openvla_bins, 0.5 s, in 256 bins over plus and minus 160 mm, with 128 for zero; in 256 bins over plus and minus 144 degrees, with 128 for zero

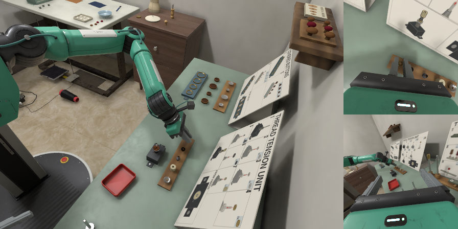R -279 262 396, 80 -33 50, 55 73 -40, 110. L 69 97 813, 54 66 53, -18 70 -69, 14. Camera 695, 8 -69 -72

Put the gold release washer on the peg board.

128 128 128 128 128 128 255 128 125 134 128 128 128 0
